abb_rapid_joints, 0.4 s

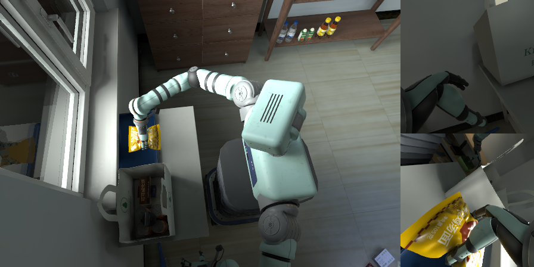R joints 44 51 -35 87 109 -83 -40, 522 -232 164, 17 -10 -98, 3 100 -9, 79, tips 13 -8 104, 17 84 106, 3 81 105. L joints 54 81 -117 118 113 60 -25, 355 317 67, 29 -41 -87, -95 -24 -21, 72, tips 13 3 105, 18 -82 106, 3 -81 105. Torso joints 258. Base. Camera 302 219 1277, -4 -37 -93, -99 12 0
T_ROB_R: MoveAbsJ [44.2,51.3,-34.5,87.0,109.0,-83.3,-40.3], vmax, fine, tool0;
T_ROB_R: g_MoveTo 78.7;
T_ROB_R: Set_thumb [13.2,-8.3,104.0];
T_ROB_R: Set_index [17.5,84.5,105.7];
T_ROB_R: Set_middle [3.2,81.5,105.3];
T_ROB_L: MoveAbsJ [54.1,80.8,-117.2,118.4,112.8,59.8,-25.2], vmax, fine, tool0;
T_ROB_L: g_MoveTo 72.1;
T_ROB_L: Set_thumb [13.1,3.1,104.7];
T_ROB_L: Set_index [17.7,-81.6,105.7];
T_ROB_L: Set_middle [3.5,-81.4,105.4];
Set_torso [257.7];
Set_base [0.0,0.0,0.0];

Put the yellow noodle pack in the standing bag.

T_ROB_R: MoveAbsJ [56.1,56.4,-39.7,94.6,116.2,-92.3,-18.0], vmax, fine, tool0;
T_ROB_R: g_MoveTo 75.1;
T_ROB_R: Set_thumb [13.0,-5.5,104.6];
T_ROB_R: Set_index [17.5,84.2,105.8];
T_ROB_R: Set_middle [3.2,80.0,105.3];
T_ROB_L: MoveAbsJ [54.1,80.8,-117.2,118.4,112.9,59.7,-25.2], vmax, fine, tool0;
T_ROB_L: g_MoveTo 72.3;
T_ROB_L: Set_thumb [13.1,3.6,104.7];
T_ROB_L: Set_index [17.6,-81.1,105.5];
T_ROB_L: Set_middle [3.5,-81.5,105.4];
